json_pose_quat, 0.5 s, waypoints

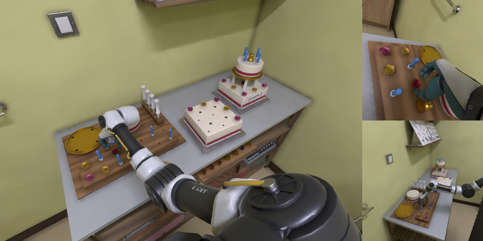R 624 -145 79, 0 0 -100, 80 60 0, 39, tips 15 20 125, 24 74 125, 7 74 126, -10 40 66, -22 39 59. Base. Head -41 44. Camera 55 -57 717, 54 -47 -70, -66 -76 0
{"arm": {"position": [0.624, -0.145, 0.079], "rotation": [0.002, -0.446, -0.895, -0.002], "gripper": 0.039, "thumb": [0.015, 0.020, 0.125], "index": [0.024, 0.074, 0.125], "middle": [0.007, 0.074, 0.126], "ring": [-0.010, 0.040, 0.066], "little": [-0.022, 0.039, 0.059]}, "base": [0.000, 0.000, 0.000], "head": [-0.715, 0.766]}

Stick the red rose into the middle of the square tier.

{"arm": {"position": [0.625, -0.145, 0.053], "middle": [0.006, 0.074, 0.126], "ring": [-0.010, 0.041, 0.066], "little": [-0.021, 0.039, 0.059]}, "head": [-0.714, 0.766]}
